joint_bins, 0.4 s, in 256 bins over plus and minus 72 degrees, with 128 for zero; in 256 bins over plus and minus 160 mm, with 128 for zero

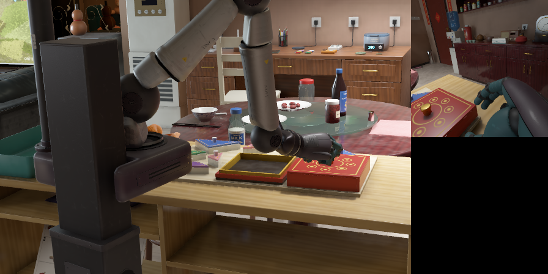R joints 55 50 11 124 -27 -58 44, 494 -251 138, 71 23 -67, 52 -81 26, 45, tips 15 17 124, 24 77 125, 6 78 125, -10 41 66, -21 39 59. Torso joints 760. Base. Camera -996 -1001 639, 77 58 -26, 59 -80 -5

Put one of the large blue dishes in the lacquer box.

102 129 125 102 152 159 113 121 128 128 128 128 128 128 128 128 128 128 128 128 128 128 128 128 128 128 128
